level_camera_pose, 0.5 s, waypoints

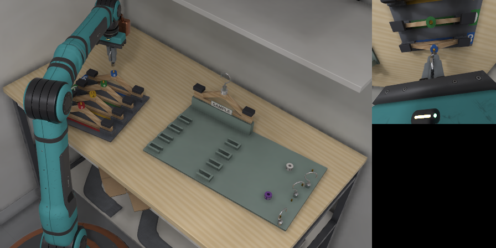R -264 1195 1610, 0 100 0, -94 0 34, 3. Camera 1376, 2 69 72, 100 -3 0
R434799653500600500406500534003

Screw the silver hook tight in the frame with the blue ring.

R434802652500600500406500535000
